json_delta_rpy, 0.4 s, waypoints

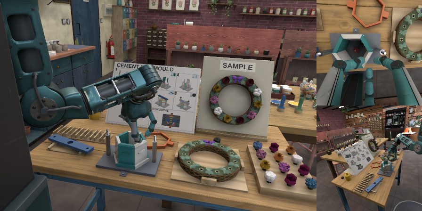R 344 -186 136, 22 -11 -97, -55 -83 -3, 26, tips 0 -21 152, 18 10 153, -18 11 152. Base. Camera -337 -325 520, 92 11 -37, 14 -99 4

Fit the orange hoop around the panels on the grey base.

{"arm": {"position": {"x": 51.6, "y": -10.8, "z": 22.7}, "rotation": {"roll": -3.0, "pitch": 2.6, "yaw": 15.4}, "grip": 0.52, "thumb": {"thumb_x": 0.0, "thumb_y": -27.9, "thumb_z": 0.6}, "index": {"index_x": 23.8, "index_y": 13.5, "index_z": 0.1}, "middle": {"middle_x": -23.6, "middle_y": 13.4, "middle_z": 0.0}}}
